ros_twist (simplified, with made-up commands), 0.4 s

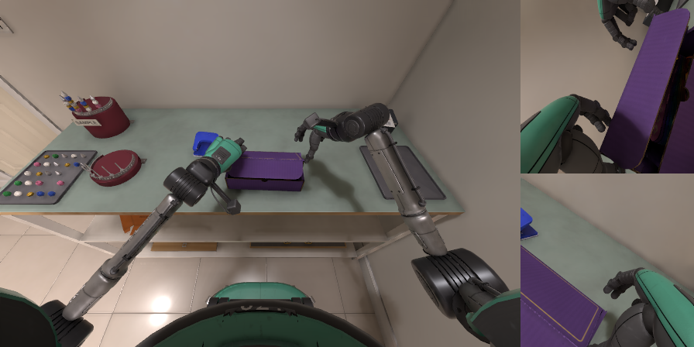R 527 -136 917, 4 22 -98, 99 15 8, 74, tips 16 2 125, 24 91 126, 7 91 126, -10 40 66, -21 39 59. L 494 86 905, 61 9 -79, -66 61 -44, 48, tips 15 -15 124, 23 -79 126, 6 -78 125, -10 -41 66, -22 -39 60. Base. Head 0 46. Camera 127 0 1303, 61 0 -79, 0 -100 0

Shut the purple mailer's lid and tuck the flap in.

right_twist: {linear: {x: 0.001, y: -0.026, z: 0.052}, angular: {x: 0.00, y: 0.00, z: 0.00}}
right_gripper: {position: 0.074}
right_thumb: {thumb_x: -0.002, thumb_y: 0.000, thumb_z: -0.001}
right_index: {index_x: 0.000, index_y: 0.000, index_z: 0.000}
right_middle: {middle_x: 0.000, middle_y: 0.000, middle_z: 0.000}
right_ring: {ring_x: 0.000, ring_y: 0.000, ring_z: 0.000}
right_little: {little_x: 0.000, little_y: 0.000, little_z: 0.000}
left_twist: {linear: {x: 0.001, y: 0.015, z: -0.006}, angular: {x: 0.00, y: 0.00, z: 0.00}}
left_gripper: {position: 0.048}
left_thumb: {thumb_x: -0.004, thumb_y: 0.001, thumb_z: 0.000}
left_index: {index_x: 0.000, index_y: 0.000, index_z: 0.000}
left_middle: {middle_x: 0.000, middle_y: 0.000, middle_z: 0.000}
left_ring: {ring_x: 0.000, ring_y: 0.000, ring_z: 0.000}
left_little: {little_x: 0.000, little_y: 0.000, little_z: 0.000}
cmd_vel: {linear: {x: 0.000, y: 0.000}, angular: {z: 0.000}}
head: {pan: 0.00, tilt: 0.00}
